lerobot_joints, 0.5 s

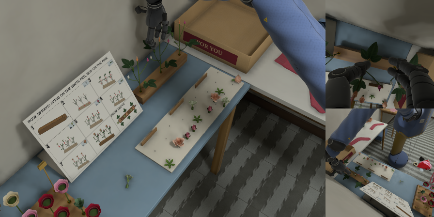R joints -26 126 -59 64 -5 57 -122, 347 -1165 183, -4 -4 -100, -70 -71 6, 45, tips 0 -35 177, 15 33 178, -15 33 178. Torso joints 622. Base. Camera 730 -60 1183, -22 -58 -78, -94 35 0
{"j1.pos": -26.1, "j2.pos": 126.4, "j3.pos": -58.8, "j4.pos": 63.7, "j5.pos": -5.3, "j6.pos": 56.6, "j7.pos": -122.2, "grip.pos": 30, "thumb_x.pos": 0.0, "thumb_y.pos": -35.4, "thumb_z.pos": 176.6, "index_x.pos": 15.2, "index_y.pos": 32.5, "index_z.pos": 178.4, "middle_x.pos": -15.2, "middle_y.pos": 32.5, "middle_z.pos": 178.0, "t1.pos": 622.1, "forward.pos": 0.0, "left.pos": 0.0, "turn_left.pos": 0.0}

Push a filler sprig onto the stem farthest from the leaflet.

{"j1.pos": -25.9, "j2.pos": 126.8, "j3.pos": -59.0, "j4.pos": 63.8, "j5.pos": -5.3, "j6.pos": 56.9, "j7.pos": -122.2, "grip.pos": 29, "thumb_x.pos": 0.0, "thumb_y.pos": -34.3, "thumb_z.pos": 176.6, "index_x.pos": 15.2, "index_y.pos": 32.4, "index_z.pos": 178.4, "middle_x.pos": -15.2, "middle_y.pos": 31.9, "middle_z.pos": 177.9, "t1.pos": 622.2, "forward.pos": 0.0, "left.pos": 0.0, "turn_left.pos": 0.0}
